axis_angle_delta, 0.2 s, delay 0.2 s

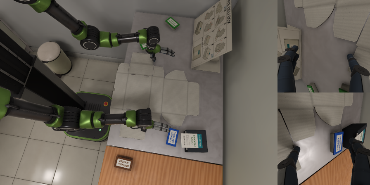R 651 -144 59, 60 -2 -80, 80 -4 60, 126, tips 0 -73 146, 12 74 147, -12 75 147. L 640 328 59, 59 6 -80, -80 -8 -60, 126, tips 0 72 147, 12 -74 147, -12 -74 147. Base. Camera 589 -302 1084, -7 33 -94, 99 14 -2

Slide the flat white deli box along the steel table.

right position: -7.4 -0.6 -0.7; rotation: -0.46 -0.62 -0.63 0.8; thumb: 0.0 -1.1 -0.5; index: 0.0 0.0 0.0; middle: 0.0 0.0 0.0
left position: -7.2 -0.5 -0.7; rotation: -0.07 -0.16 -0.98 0.4; thumb: 0.0 1.3 -0.6
base: 0.0 0.0 0.0
